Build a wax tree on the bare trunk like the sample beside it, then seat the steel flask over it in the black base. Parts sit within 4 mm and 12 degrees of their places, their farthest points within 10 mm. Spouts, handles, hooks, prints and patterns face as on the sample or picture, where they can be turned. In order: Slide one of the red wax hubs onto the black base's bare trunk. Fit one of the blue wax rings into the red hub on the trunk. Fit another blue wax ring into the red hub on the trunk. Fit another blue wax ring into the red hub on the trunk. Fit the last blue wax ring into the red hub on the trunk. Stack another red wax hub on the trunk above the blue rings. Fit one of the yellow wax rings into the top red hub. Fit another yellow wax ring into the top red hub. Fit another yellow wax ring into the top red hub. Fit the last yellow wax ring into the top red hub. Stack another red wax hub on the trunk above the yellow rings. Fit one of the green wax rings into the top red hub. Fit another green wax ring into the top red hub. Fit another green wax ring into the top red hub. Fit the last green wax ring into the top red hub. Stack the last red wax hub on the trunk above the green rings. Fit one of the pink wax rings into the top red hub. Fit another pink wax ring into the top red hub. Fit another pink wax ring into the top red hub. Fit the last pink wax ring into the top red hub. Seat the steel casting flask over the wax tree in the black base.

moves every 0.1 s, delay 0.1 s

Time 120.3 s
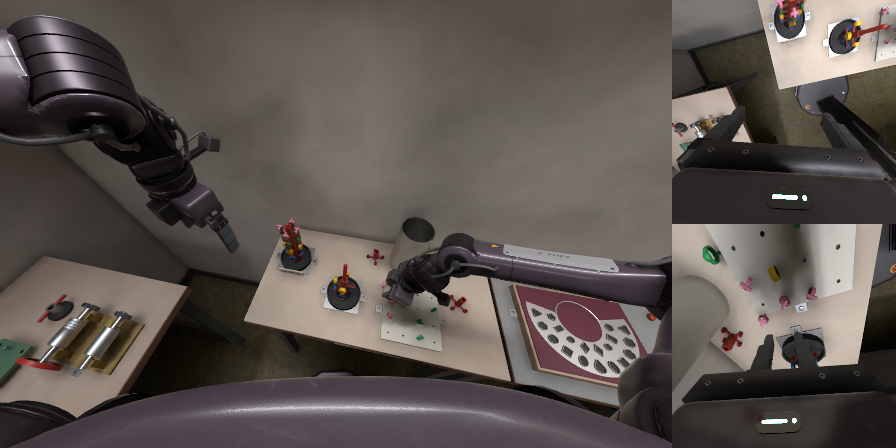C552 R541672318479595522445507417029e618574274 L438596316500600500587500451110e388512261

R523512493497533500500
R522512493497533501500
R521513492498533501500
R517511492499531502500e499503497
R512509494499528502500
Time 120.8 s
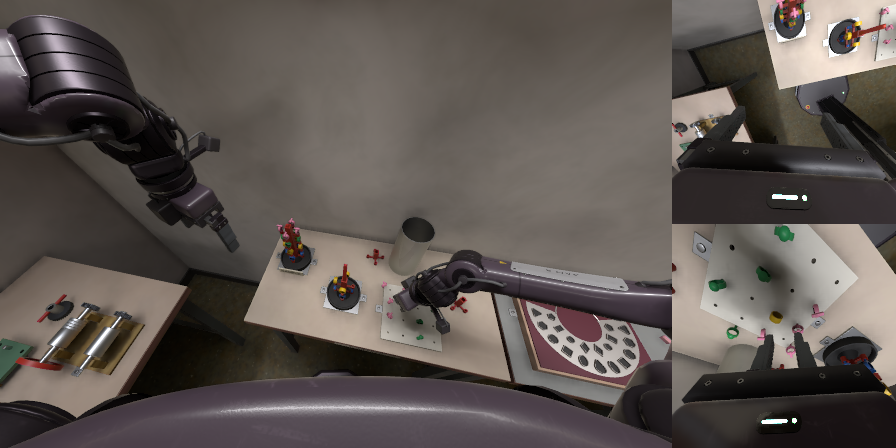C552 R553680314494596526405502470029e620576269 L438596316500600500587500451110e388512262

R506506496499521502500
R502504498500513501500
R500501499500506500500
R499500499500502500500
hold
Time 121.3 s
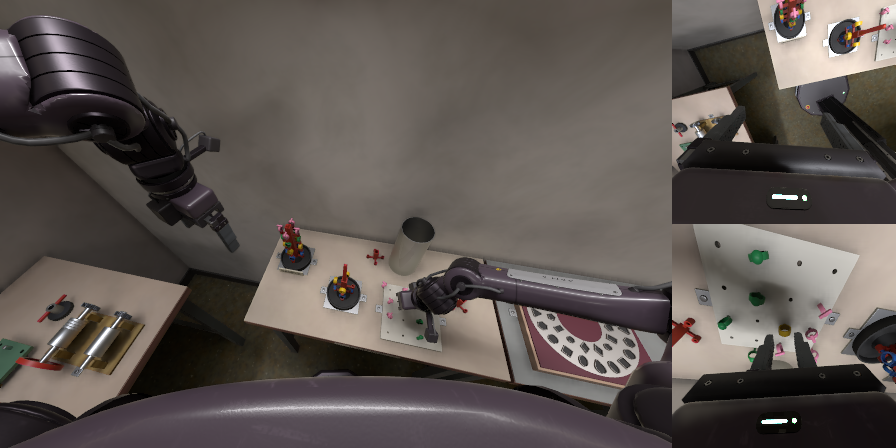C552 R555682313498597526400500493029e620578270 L438596316500600500587500451110e388512262

R500499499
hold
R500499499
R499499499
hold
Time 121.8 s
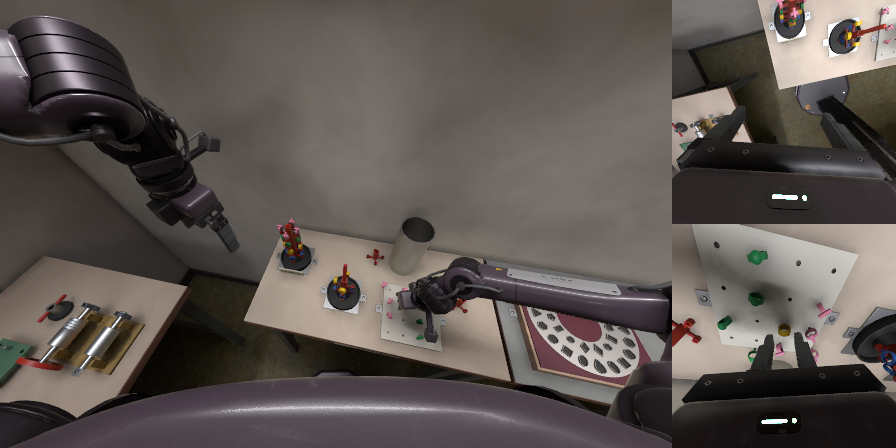C552 R555682313498596526400500493029e620578270 L438596316500600500587500451110e388512262

hold
hold
hold
hold
hold
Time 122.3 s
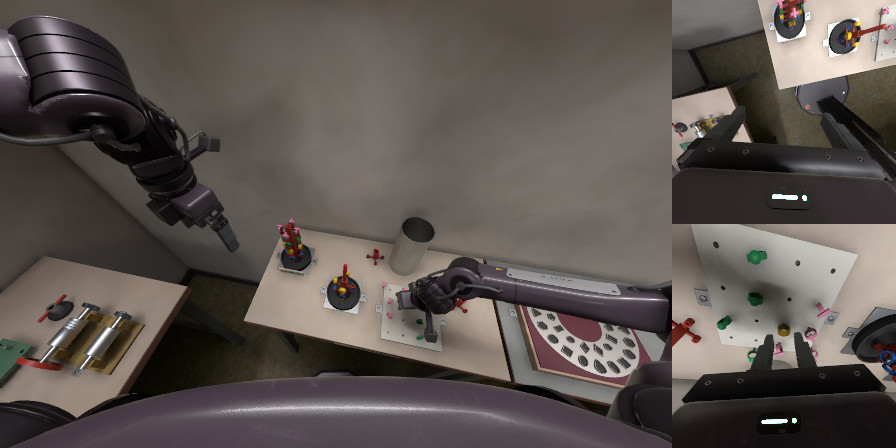C552 R555682313498596526400500493029e619578270 L438596316500600500587500451110e388512262

R500501499500502498500
R500503499500505495500
R499506499500508493500
R499507499500510492500
R500509499500507493500
